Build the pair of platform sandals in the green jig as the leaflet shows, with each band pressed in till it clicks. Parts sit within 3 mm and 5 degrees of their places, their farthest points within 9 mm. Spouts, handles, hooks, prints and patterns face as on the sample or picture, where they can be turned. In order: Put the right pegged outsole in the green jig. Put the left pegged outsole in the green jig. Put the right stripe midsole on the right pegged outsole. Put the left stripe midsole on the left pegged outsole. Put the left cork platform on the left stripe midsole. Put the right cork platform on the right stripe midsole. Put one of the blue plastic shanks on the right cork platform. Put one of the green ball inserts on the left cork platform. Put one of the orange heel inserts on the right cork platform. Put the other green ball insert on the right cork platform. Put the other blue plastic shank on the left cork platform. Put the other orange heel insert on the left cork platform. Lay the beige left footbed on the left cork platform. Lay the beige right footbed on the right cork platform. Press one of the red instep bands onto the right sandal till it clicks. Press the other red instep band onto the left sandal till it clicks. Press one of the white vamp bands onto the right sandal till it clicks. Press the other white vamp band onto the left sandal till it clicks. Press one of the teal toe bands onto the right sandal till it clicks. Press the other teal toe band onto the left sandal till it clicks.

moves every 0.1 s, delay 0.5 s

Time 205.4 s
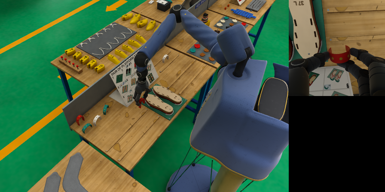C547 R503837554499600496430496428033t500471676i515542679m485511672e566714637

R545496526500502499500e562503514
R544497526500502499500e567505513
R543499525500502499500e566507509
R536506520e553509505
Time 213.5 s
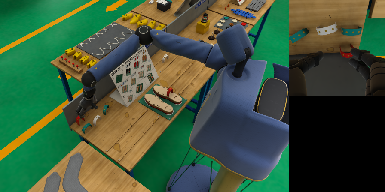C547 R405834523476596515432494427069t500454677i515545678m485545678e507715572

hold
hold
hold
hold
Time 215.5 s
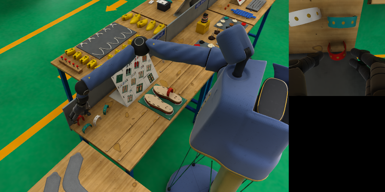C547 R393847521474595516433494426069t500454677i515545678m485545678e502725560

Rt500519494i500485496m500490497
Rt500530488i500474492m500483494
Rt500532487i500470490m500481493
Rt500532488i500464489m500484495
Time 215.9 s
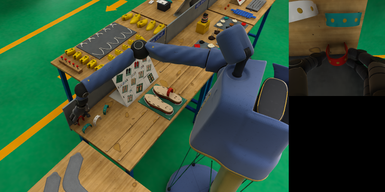C547 R391853522474595516433494426051t500462677i515537678m485535678e501729559

R502496498i500460488m500491498
R503491498i500458487m500497500
R508482497i500457486m500500501
R515471496e504481512
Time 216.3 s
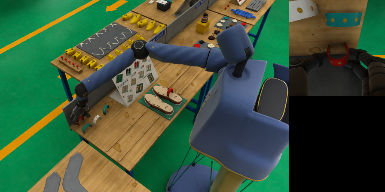C547 R391853522474595516433494426042t500467676i515539679m485524675e501729559

R525466499
R537468503
R545475506499501499500e516481536
R549483510e518485537
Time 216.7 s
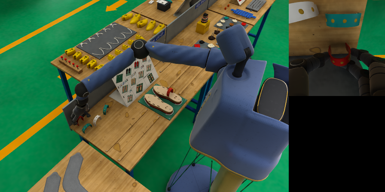C547 R391851522473595516433494426033t500471675i515542679m485512672e502728559

R551491512499501499500e520491538
R552496513499501499500e521494537
R553498513499502499500
R552500514
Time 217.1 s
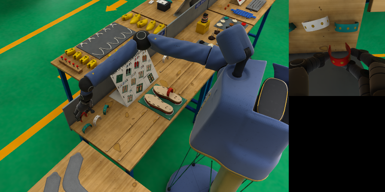C547 R402838522473595516433494426034t500471675i515542679m485513673e506718570

R552502514499501498500
R552502514499501498500
R552501514e523499528
R552501514500502499500e525498529
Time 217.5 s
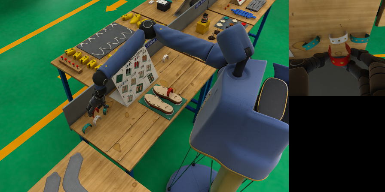C547 R424834527473595515432492427034t500471675i515542679m485513673e515711588

R552501514499502499500e525500527
R552502514e527501528
R552502514500501499500e528503528
R552501514500502499500e528502526
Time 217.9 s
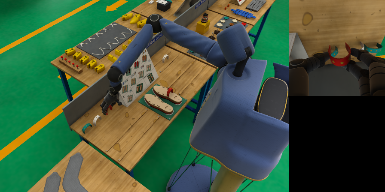C547 R446834533473595515431492428034t500471675i515542679m485513673e526711603

R552502514e528502524
R551501514499501499500e531503525
R551501514499501499500e533502525
R552501514
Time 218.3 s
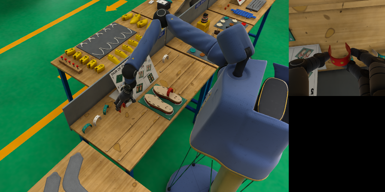C547 R469835540473595514430491430034t500471675i515542679m485513673e537710615

R552501513500501499500
R550500513499502499500
R550501513t500527490
R551501514500502499500e539504521
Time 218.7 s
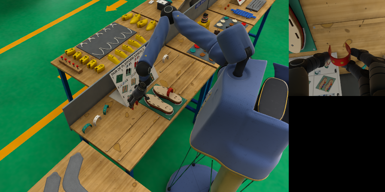C547 R492836547473595514428490431034t500471675i515542679m485513673e550710626

R547502513e538505519
R538503510500501499500e536507517
R527505507
R513507504
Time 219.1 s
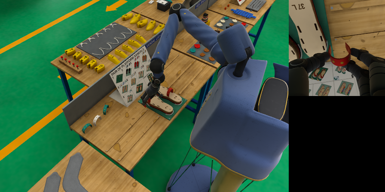C547 R514836553474596513427489432034t500471675i515542679m485513673e565712636

R504507501
hold
hold
Ri500456485
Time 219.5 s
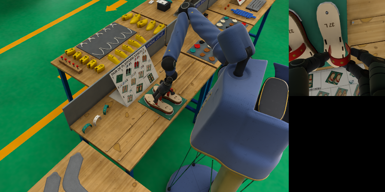C547 R534838559475596513426489434034t500471675i515542679m485513673e580714644

hold
hold
hold
R499499497
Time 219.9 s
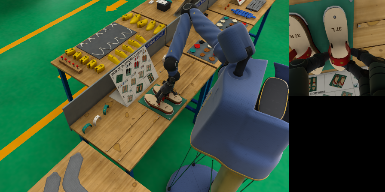C547 R538841561475596513426490434034t500471675i515542679m485513673e584717646

hold
hold
hold
R500501498499500500500
R498503497498500499500
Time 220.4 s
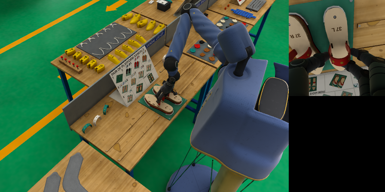C547 R538841561475596513426490434034t500471675i515542679m485513673e584716646

R499505498
R500507498
R500508498
R500507498
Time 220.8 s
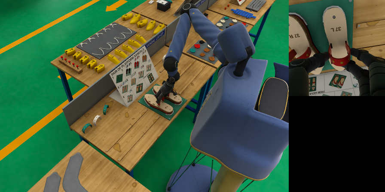C547 R537841561475596513426490434034t500471675i515542679m485513673e583717645

R501504498
hold
hold
R501503499
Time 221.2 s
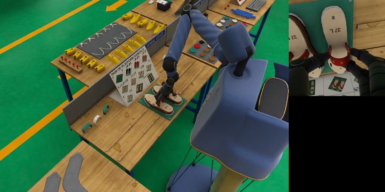C547 R537844560476596512426490434034t500471675i515542679m485513673e584719646

R501507499
R501510499
R501514500t500530488i500463491m500495498e505509502
R501513499e503508502
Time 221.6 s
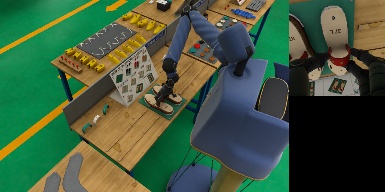C547 R537846560476596512426489434034t500471675i515542679m485513673e584721646

hold
hold
R500507498
R500502498
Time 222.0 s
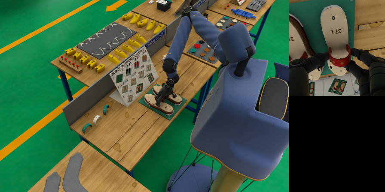C547 R537847560476596511426489434033t500472674i515543678m485513673e585722646

R501498498
R501494498
R501494498
Ri500459489
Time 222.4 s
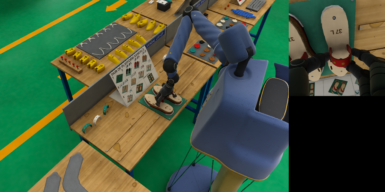C547 R537847561476596511426488434033t500473674i515545678m485513672e587722647

hold
hold
hold
R500500499t500520492i500468493m500497499
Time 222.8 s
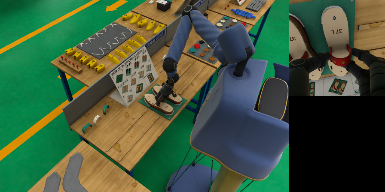C547 R537846561476597511426489434032t500474674i515545679m485512672e586721647

R500501499t500507498i500489499m500499500
Rt500499500i500501500m500501500
Rt500498500i500502500m500502500
Rt500498500i500503500m500503500
Rt500497500i500504500m500504500
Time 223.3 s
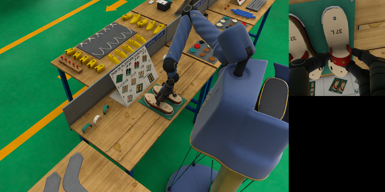C547 R537845561476596511426489434032t500474674i515545679m485512672e585721646

R499493497t500483501i500512499m500528504
R499488496t500481501i500512499m500537504
R500489497t500484501i500506499m500533503
R501493498i500499500m500514502
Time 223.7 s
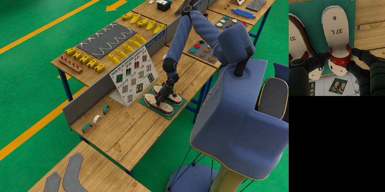C547 R537846561476596511425489434036t500472675i515547679m485513673e585721646

R501495499i500495500m500502501
R501495500i500493500
R502494499i500493499
R502494499i500494499
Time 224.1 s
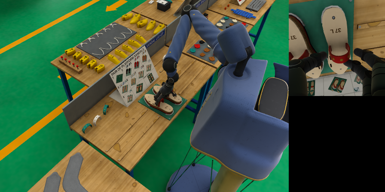C547 R537844560476596511426489434065t500458676i515557679m485535676e584719646

R501495499i500496500
R501495499
R501494499
R501494499
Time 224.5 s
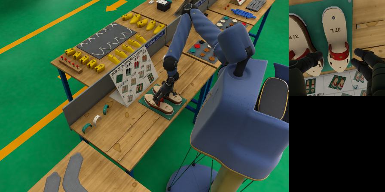C547 R537841560476596511426489434078t500451676i515555678m485549678e585718646

R501495496500499500500e502488500
R500497489499498499500e486466492
R500498487498498499500e474447482
R500497493499499499500e475437478
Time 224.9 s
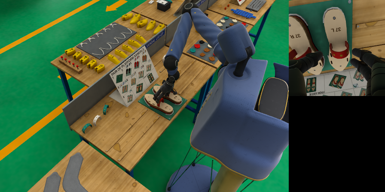C547 R538839561476596511426489434075t500451676i515549678m485549678e586716646

R502494502500501499500e480435475
R504490512501502499500e491436476
R506485524e527457499
R509482532t500499500i500501500e562484524
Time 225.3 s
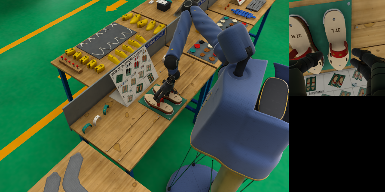C547 R538838559476597510427489433075t500451676i515548678m485549678e582708644

R510486537499500498500t500495500i500504500m500504500e576504534
R506494539499500497500e571515531
R503499540499500498500m500503500e567519525
R502502544499500498500e569522522
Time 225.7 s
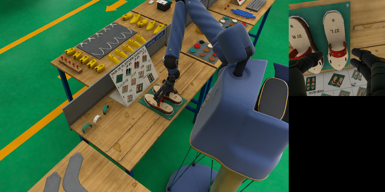C547 R538836560477597511426490433075t500451676i515548678m485549678e570680632

R503503548499500497500e567525518
R505503551500500497500e562525514
R504503551500500498500e557529511
R504504552500500498500e554539509
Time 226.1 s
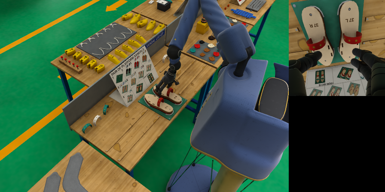C547 R542831576479597510426490434081t500448676i515551678m485551678e598678643

R504504553500500497500e550544507
R504504553500501497500e542542504
R504503553500501497500e534538502
R504503553500500498500e527533500
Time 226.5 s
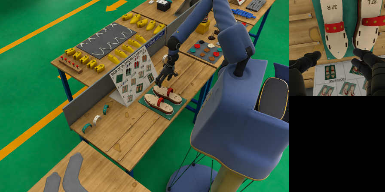C547 R543833598483598507426492433083t500446676i515552678m485552678e626687651

R504503553500500498500e518524499
R505503553500500497500
R504503552500500497500
R504503552500500498500
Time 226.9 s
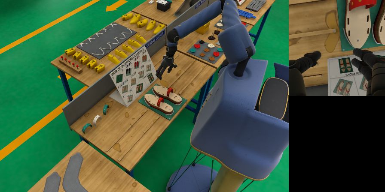C547 R546835622487599505425494434083t500446676i515552678m485552678e648704654

R503503553500500498500e494499501
R504503553500500497500e487497502
R504503553500500497500e484499502
R504504552500500497500e482499502
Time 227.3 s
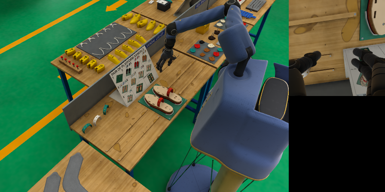C547 R548837646491600503425495434083t500446676i515552678m485552678e657715653

R504503551e480498502
R503504543501500498500e479500502
R503507532501500498500
R502510517
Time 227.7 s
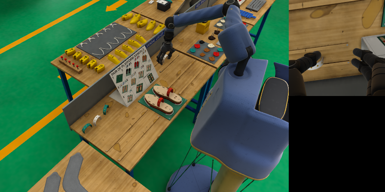C547 R550839670495600501425497434083t500446676i515552678m485552678e655714654

R500509505
R501505499
hold
R500498498
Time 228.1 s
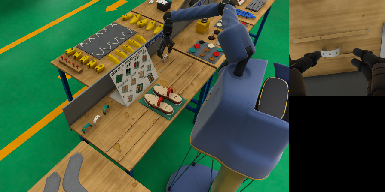C547 R552842693498600499425498433083t500446676i515552678m485552678e647714655

hold
R500499499
R501503498
R502508497
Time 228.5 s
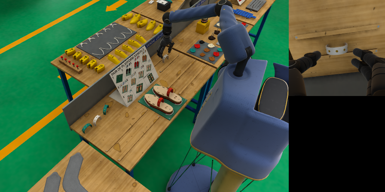C547 R553846698500600500425500434083t500446676i515552678m485552678e644715655

R502513497
R502515498t500504500i500497500m500497500
R501514498t500512500i500488500m500488500
R500510498500500500500t500512500m500488500e495514501
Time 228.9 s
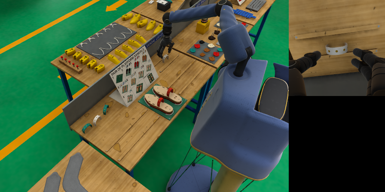C547 R552846698500600500425500433083t500446676i515552678m485552678e644715655

R501505498t500512500i500488500m500488500
R502501499t500503500i500498500m500498500
Rt500516497i500487498m500490498
Rt500529492i500476495m500482495
